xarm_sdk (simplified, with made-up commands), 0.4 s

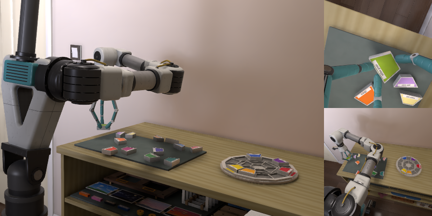R 487 116 69, 0 0 -100, 98 -18 0, 34, tips 0 -14 199, 36 21 200, -13 7 199. Base. Camera -776 -1072 494, 80 56 -19, 58 -81 4
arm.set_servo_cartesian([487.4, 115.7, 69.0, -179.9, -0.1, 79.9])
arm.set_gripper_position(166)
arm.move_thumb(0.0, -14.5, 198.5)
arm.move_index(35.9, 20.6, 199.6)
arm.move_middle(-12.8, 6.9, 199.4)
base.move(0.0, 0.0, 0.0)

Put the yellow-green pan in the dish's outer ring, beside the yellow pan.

arm.set_servo_cartesian([494.0, 22.5, 69.0, -179.9, -0.2, 62.4])
arm.set_gripper_position(93)
arm.move_thumb(0.0, -11.7, 197.6)
arm.move_index(27.8, 15.2, 198.5)
arm.move_middle(-9.4, 6.8, 198.7)
base.move(0.0, 0.1, 0.0)
